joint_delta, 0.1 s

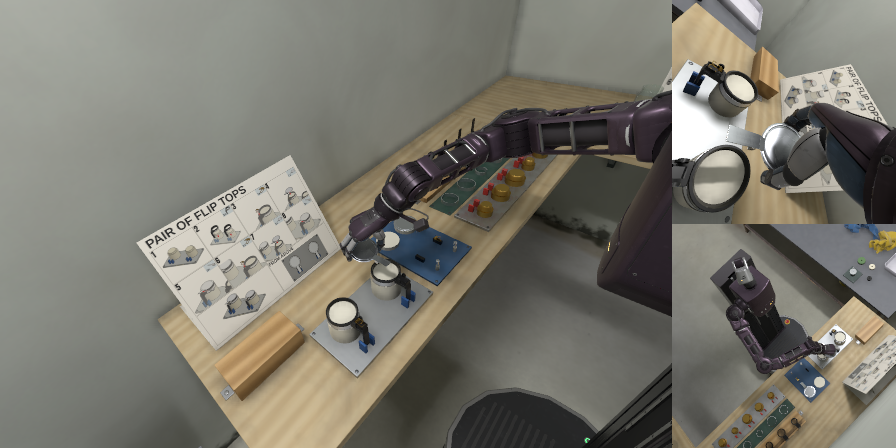R joints 66 21 -85 93 48 -50 18, 523 75 938, 16 -3 -99, 52 85 6, 59, tips 13 4 104, 20 77 105, 5 73 105, -8 34 53, -18 33 48. Torso joints 739. Base. Camera 150 488 1512, 56 -51 -65, -74 -66 -12

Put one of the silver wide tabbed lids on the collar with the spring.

R487420504474455471546497t500503500i500499501m500499500r500500500l500500500 B500500500
